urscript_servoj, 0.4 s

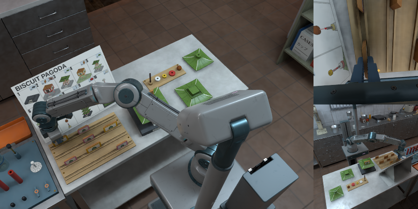R joints -25 64 46 60 -43 71 -24, 529 477 38, 1 0 -100, -100 -1 -1, 7. Torso joints 484. Base. Camera -240 425 1195, 49 -30 -82, -53 -85 -1
servoj([-0.4396, 1.1172, 0.8024, 1.0505, -0.7575, 1.2379, -0.4199])
rq_move(239)
set_torso([0.484])
set_base([0.000, 0.000, 0.0000])

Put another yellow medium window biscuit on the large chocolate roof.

servoj([-0.3212, 0.9520, 0.8218, 1.2442, -0.6925, 1.2221, -0.2055])
rq_move(237)
set_base([0.000, 0.000, 0.0001])
